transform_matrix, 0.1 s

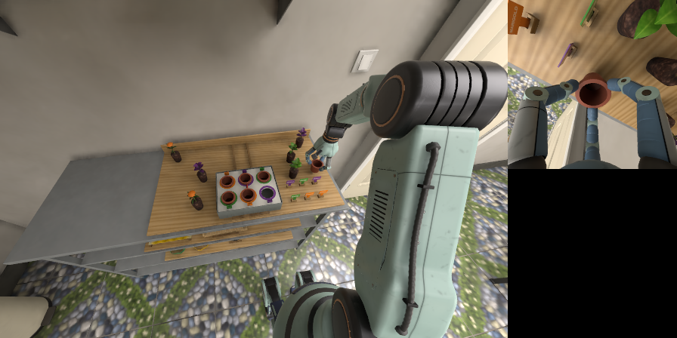R 485 -168 77, 0 1 -100, 100 9 1, 49, tips 0 -31 146, 29 16 146, -27 17 146. Base. Camera 48 198 668, 60 -10 -79, -16 -99 0
matrix: -0.094 0.996 0.005 0.485 0.996 0.094 0.008 -0.168 0.007 0.006 -1.000 0.077; gripper: 0.049; thumb: 0.000 -0.031 0.146; index: 0.029 0.016 0.146; middle: -0.027 0.017 0.146
base: 0.000 0.000 0.000

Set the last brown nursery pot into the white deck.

matrix: -0.120 0.993 0.005 0.483 0.993 0.120 0.008 -0.164 0.007 0.006 -1.000 0.113; gripper: 0.034; thumb: 0.000 -0.021 0.143; index: 0.016 0.009 0.142; middle: -0.015 0.009 0.142
